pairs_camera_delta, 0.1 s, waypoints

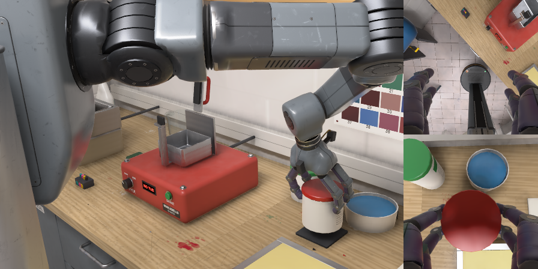R 312 158 1281, 31 78 55, 67 23 -70, 93, tips 23 -57 176, 22 56 176, -22 55 176, -22 -54 176. L -397 -161 1197, 6 93 37, 100 -4 -7, 151, tips 22 88 176, 22 -88 176, -22 -88 176, -22 88 176. Camera 759, -6 -93 -37

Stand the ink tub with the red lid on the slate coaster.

R: position x=+1 y=+24 z=+9 rotation rx=+0.9 ry=+0.3 rz=-0.8 grip=-15 thumb thumb_x=+0 thumb_y=+12 thumb_z=+0 index index_x=+0 index_y=-20 index_z=-1 middle middle_x=+0 middle_y=-20 middle_z=-2 ring ring_x=+0 ring_y=+20 ring_z=-2 | L: position x=-1 y=+0 z=-1 rotation rx=+0.0 ry=+0.0 rz=-0.1
